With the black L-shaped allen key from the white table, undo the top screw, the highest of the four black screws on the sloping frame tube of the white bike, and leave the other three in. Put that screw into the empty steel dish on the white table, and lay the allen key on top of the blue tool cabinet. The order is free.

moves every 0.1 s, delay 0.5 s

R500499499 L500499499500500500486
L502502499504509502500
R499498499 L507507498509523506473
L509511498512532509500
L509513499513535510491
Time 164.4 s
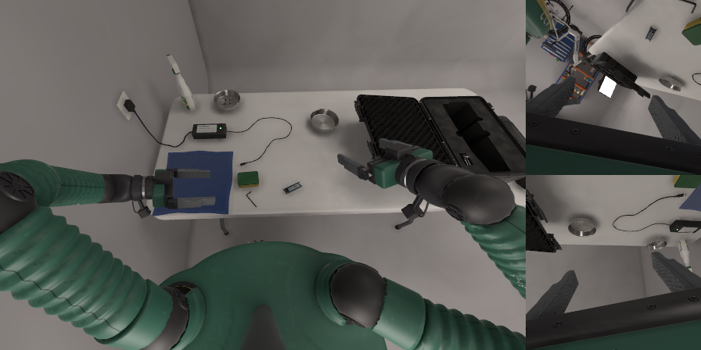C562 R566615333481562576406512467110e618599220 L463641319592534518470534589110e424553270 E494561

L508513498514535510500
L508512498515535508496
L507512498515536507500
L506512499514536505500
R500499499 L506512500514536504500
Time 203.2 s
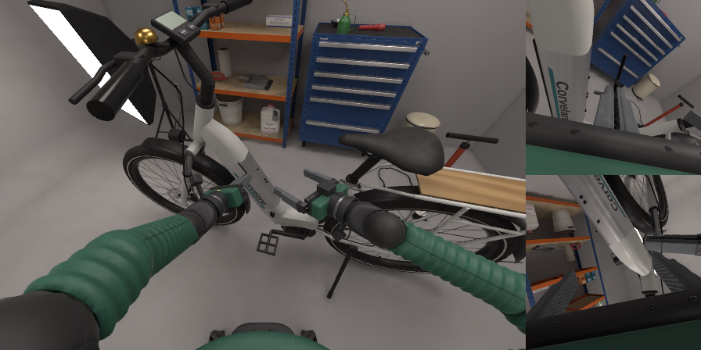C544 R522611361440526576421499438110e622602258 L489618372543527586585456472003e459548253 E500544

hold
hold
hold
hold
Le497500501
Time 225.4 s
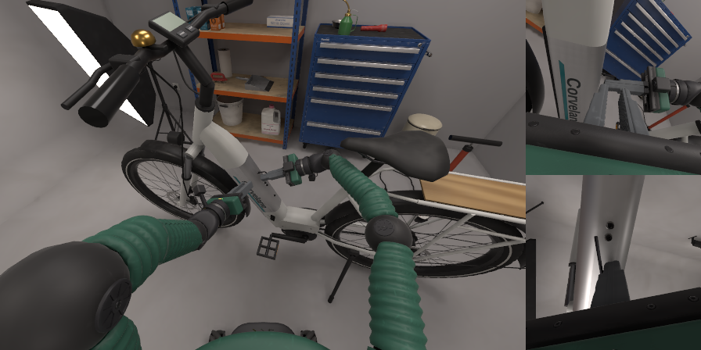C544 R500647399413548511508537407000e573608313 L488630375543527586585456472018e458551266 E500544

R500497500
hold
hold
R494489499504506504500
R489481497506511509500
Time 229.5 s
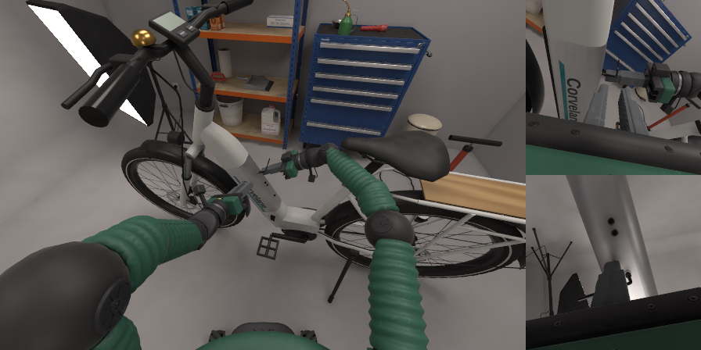C544 R500643406419552527470503405000e572600312 L488630375543527586585455472018e459551266 E500544

R498508478493488509500
R503514483490486505500
R507519490488486499500
R509520498488487493500
R511517507490492489500
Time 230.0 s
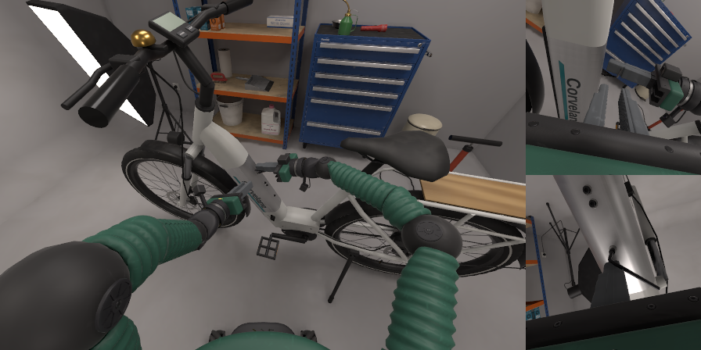C544 R495635403418537543455504411000e585595304 L488630375543527586585455472018e458551266 E500544

R511513513492497486500
R510506519495504485500
R505497522498510488500
R501487521502515495500
R498483516505516502500
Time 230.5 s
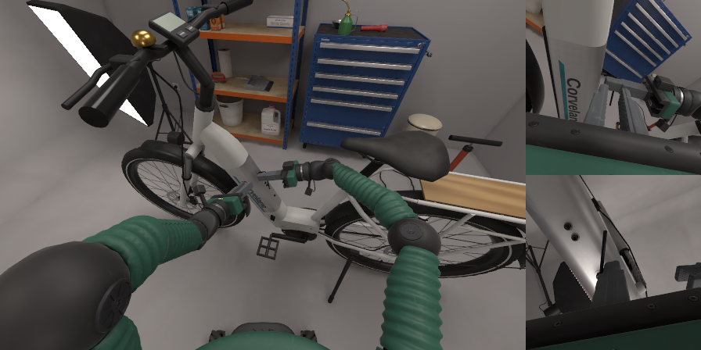C544 R497643396409537517476484404000e580604310 L488630375543527586585456472018e458551266 E500544

R499487509505511504500
hold
R500497500
hold
hold
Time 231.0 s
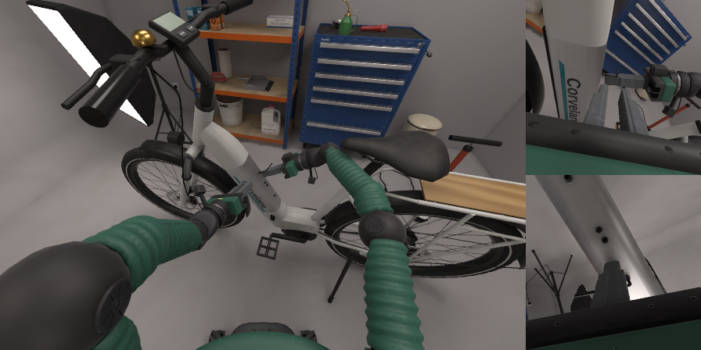C544 R501645405419554521465482408000e568602313 L488630375543527586585455472018e459551266 E500544

R494490499503505504500
R490481497506510509500
R488479490505510510500
R489484484502505508500e523497488
R489492479499498510500e521511494
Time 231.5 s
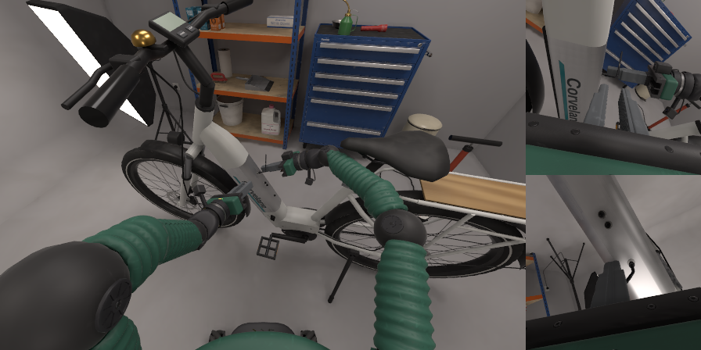C544 R500642407419550531456485411000e573598310 L488630375543527586585455472018e458551266 E500544

R493500477497493511500e518522500
R498509479493489510500e508524505
R502515483490486505500e495522510
R506519490489486499500e480516516
R510520497488488493500e469513519
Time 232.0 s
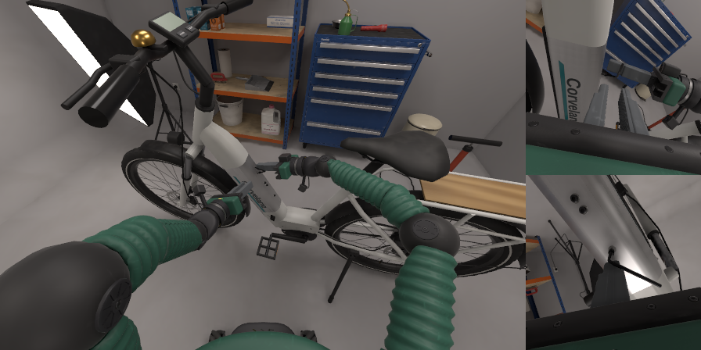C544 R495635403418538543449483416000e582593305 L488630375543527586585455472018e458551266 E500544

R511517506490492489500
R511512513492497486500
R509505519495504486500
R506497522498510488500
R502488521502514495500
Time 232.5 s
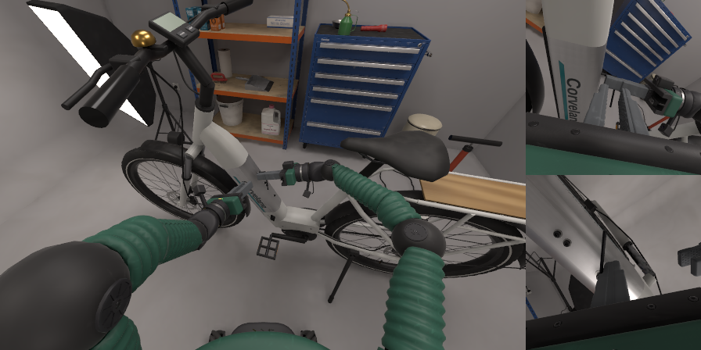C544 R496642396408535520468466412000e584603308 L488630375543527586585456472018e458551266 E500544

R498481518505516503500
R493478509507516508500
R490477501508515510500
R488479491506511509500
R488484484503505509500
